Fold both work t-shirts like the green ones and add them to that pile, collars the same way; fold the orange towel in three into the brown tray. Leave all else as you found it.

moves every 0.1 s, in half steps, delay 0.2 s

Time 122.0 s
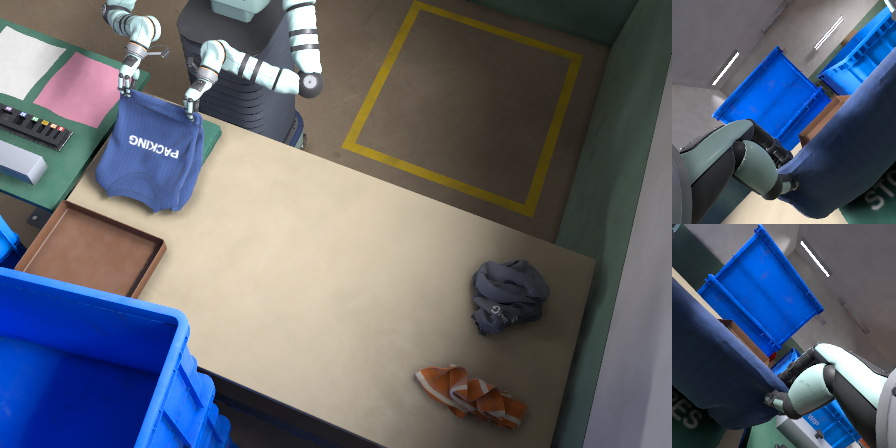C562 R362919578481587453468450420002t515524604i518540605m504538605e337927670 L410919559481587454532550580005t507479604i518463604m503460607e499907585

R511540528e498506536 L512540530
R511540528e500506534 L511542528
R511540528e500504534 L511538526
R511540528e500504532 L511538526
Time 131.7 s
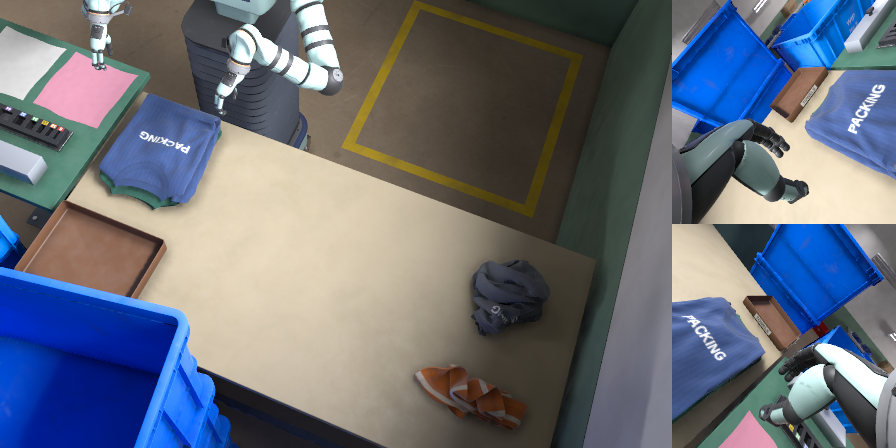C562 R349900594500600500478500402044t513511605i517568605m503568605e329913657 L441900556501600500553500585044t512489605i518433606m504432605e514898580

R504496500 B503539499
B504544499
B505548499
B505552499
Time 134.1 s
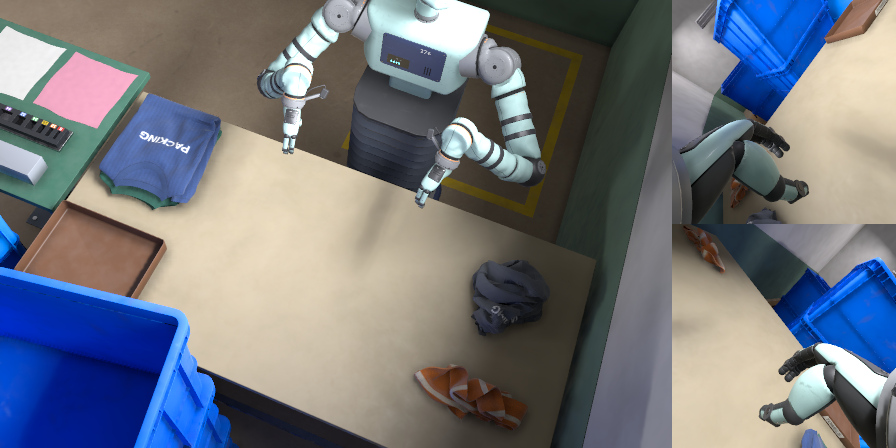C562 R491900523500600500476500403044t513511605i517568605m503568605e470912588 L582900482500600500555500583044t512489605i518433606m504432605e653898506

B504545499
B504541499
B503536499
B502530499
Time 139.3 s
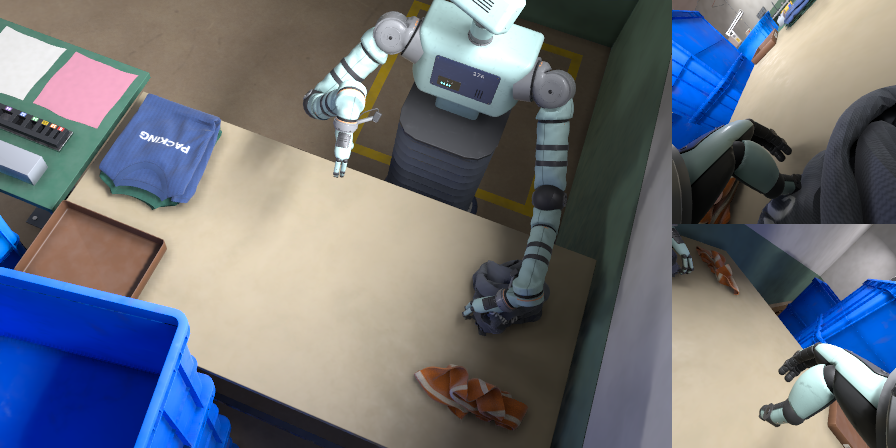C562 R523900506500600500475500403044t513511605i517568605m503568605e506912570 L622961422500600499599500511028t512481604i518439606m504440605e670910490

hold
L502500502
Lt501501501
hold
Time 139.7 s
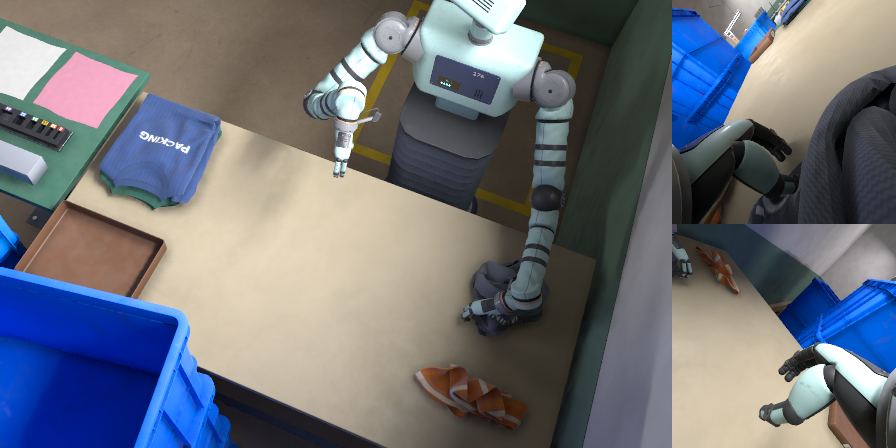C562 R523900506500600500475500403044t513511605i517568605m503568605e506912570 L622964422500600499599500510029t512481604i518439606m504440605e668910490

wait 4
L500498504
L500502504
L502502502t500500499
L502502502
L502502502t500500499
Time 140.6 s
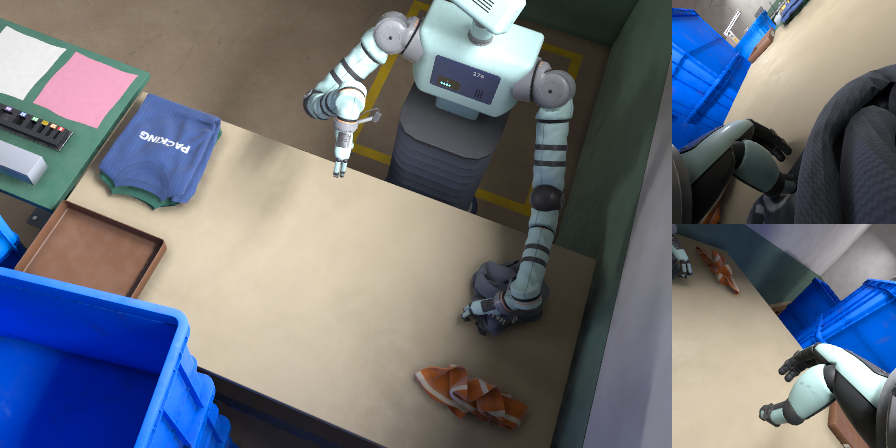C562 R523900506500600500475500403044t513511605i517568605m503568605e506912570 L622965422500600499599500511030t513482605i518439606m504440605e668910490

L500502502
L500502502
L502502502
hold
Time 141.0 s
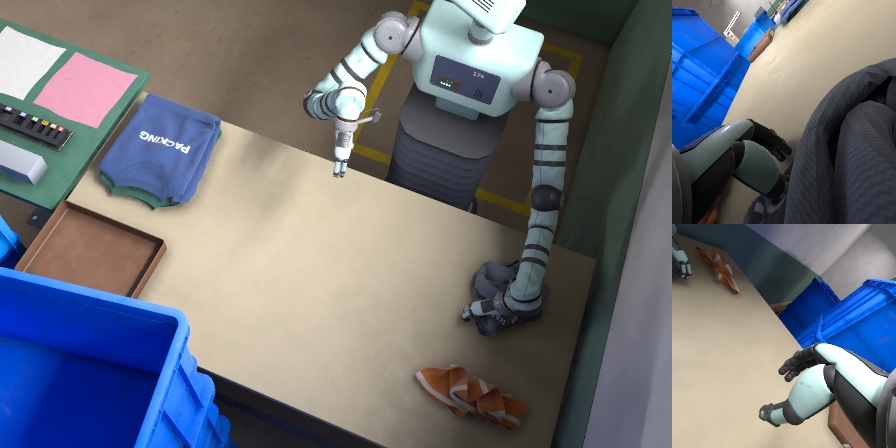C562 R523900506500600500475500403044t513511605i517568605m503568605e506912570 L622966422500600499599500510029t513481604i518439606m504440605e668910490

L500500502t500500501
hold
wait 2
Li500502499
Lt500495500i500506500m500504500
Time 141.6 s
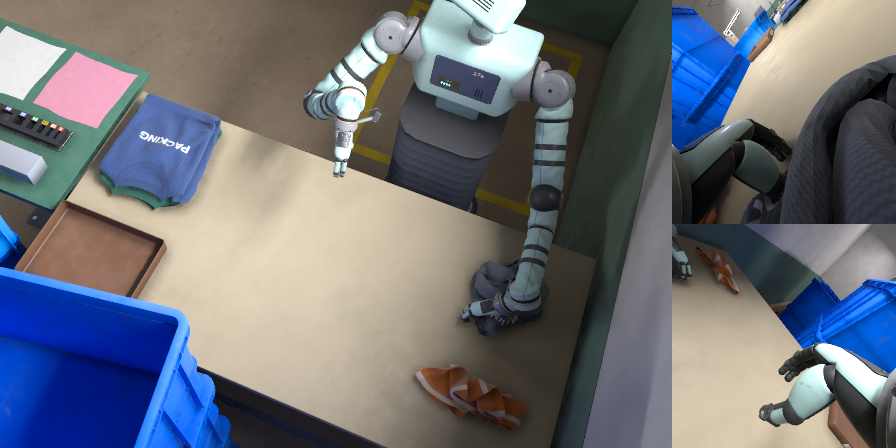C562 R523900506500600500475500403044t513511605i517568605m503568605e506912570 L622966422500600499599500511029t513481605i518440606m504440605e667910490

hold
Lt500495500m500504500
Lt500495500i500506500m500504500
Lt500495500i500506500m500504501
Lt500495500i500506500m500504501
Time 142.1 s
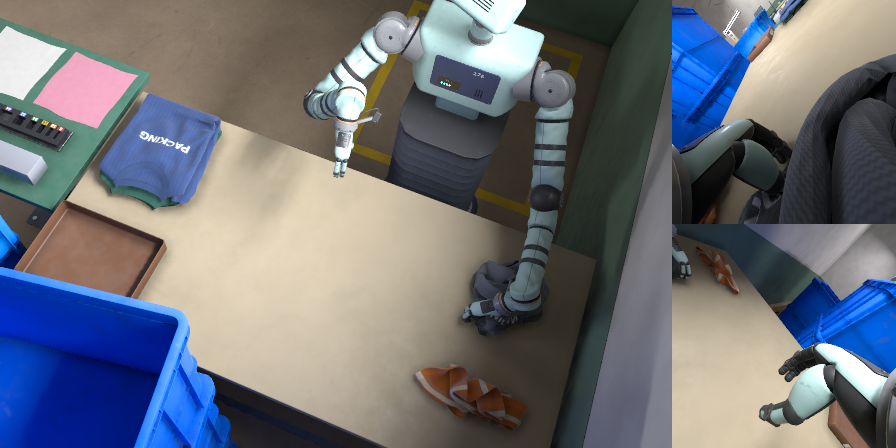C562 R523900506500600500475500403044t513511605i517568605m503568605e506912570 L623966422500600499599500511020t513477605i518445606m504444605e667910490

Lt500494500i500507500m500505500
Lt500494500i500507500m500506500
Lt500493499i500507499m500506499
Lt500493499i500508498m500506499
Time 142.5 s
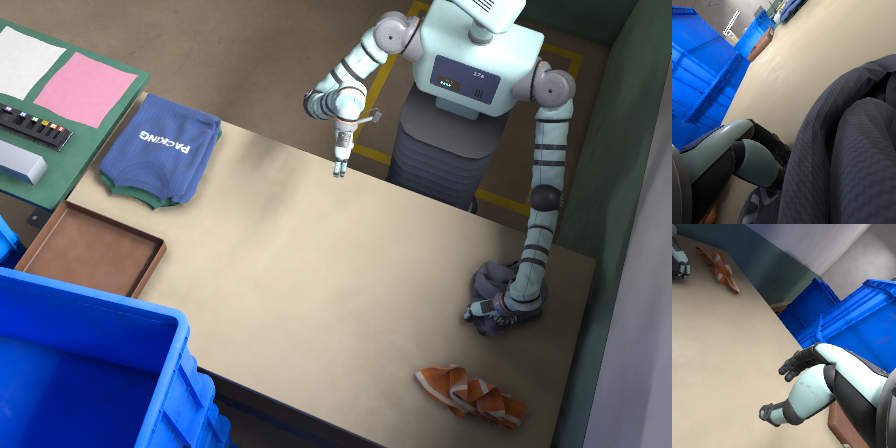C562 R523900506500600500475500403044t513511605i517568605m503568605e506912570 L623966422500600499599500511010t513473605i518453606m504449606e667910490

Lt500493499m500506499
hold
Lt500499499m500504500
Lm500505500
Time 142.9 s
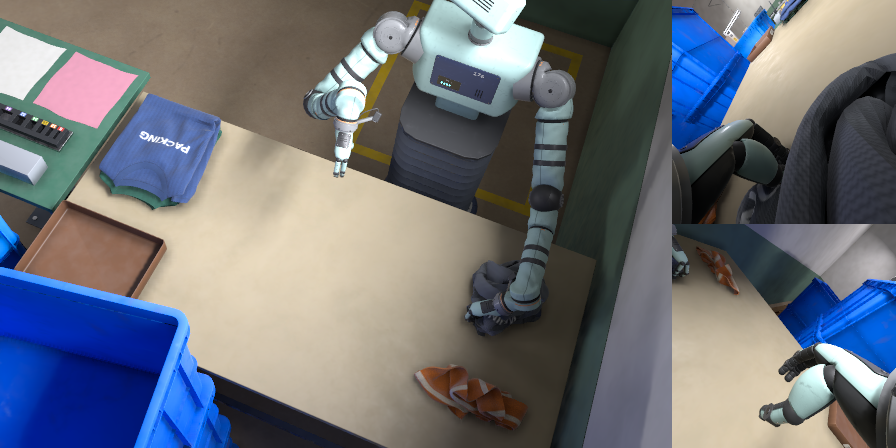C562 R523900506500600500475500403044t513511605i517568605m503568605e506912570 L623966422500600499599500511000t512469605i518458605m504456605e667910490

L500500502
Lt501491498i499505498m500501499
Lt502480493i498511495m500504497
L501500504t504470487i498518491m500507495
Lt504468484i496519489m500510494
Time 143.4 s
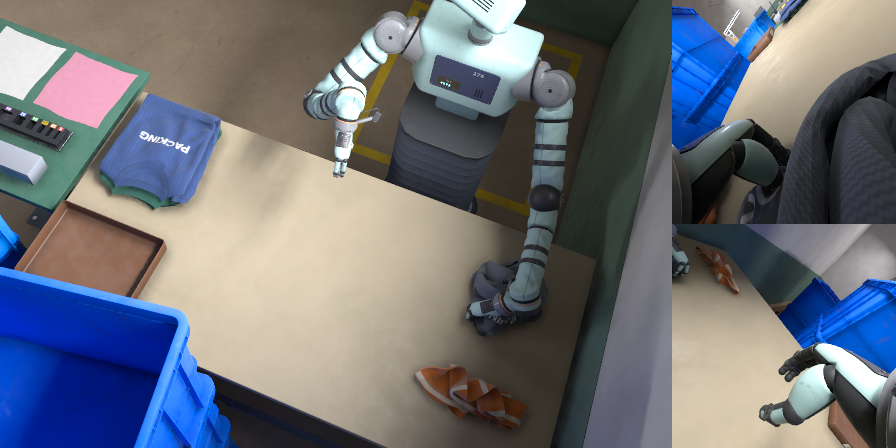C562 R523900506500600500475500403044t513511605i517568605m503568605e506912570 L622967422500600499599500511000t512470605i518459605m504459606e667910490

L500500502i495518490
hold
L500500502
Li497519489
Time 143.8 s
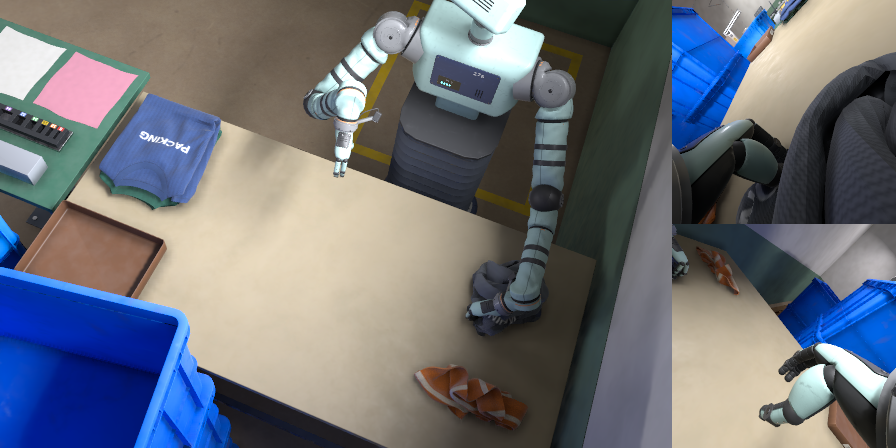C562 R523900506500600500475500403044t513511605i517568605m503568605e506912570 L623967422500600499599500511000t513467604i518461605m507459605e667910490

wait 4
L500502502
hold
L500500504
hold
hold
hold
L500488502
L500476504
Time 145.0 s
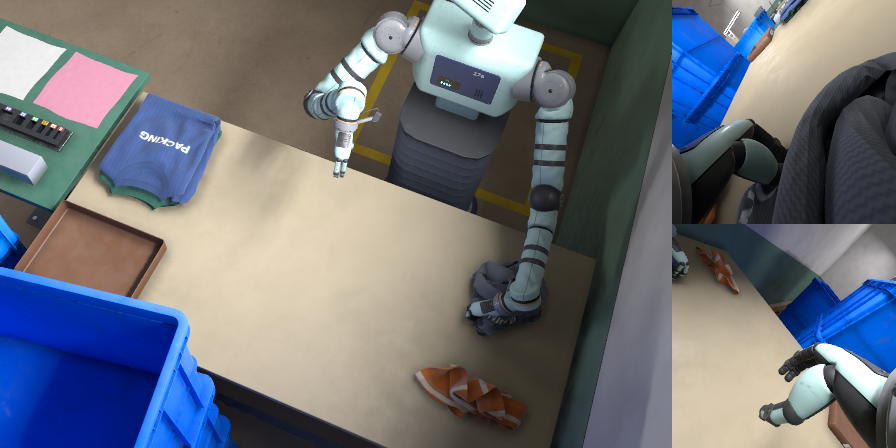C562 R523900506500600500475500403044t513511605i517568605m503568605e506912570 L622967422500600499599500511000t513467604i518461605m507459605e667910490

L498466504
L496456503
L496444503
L495436505
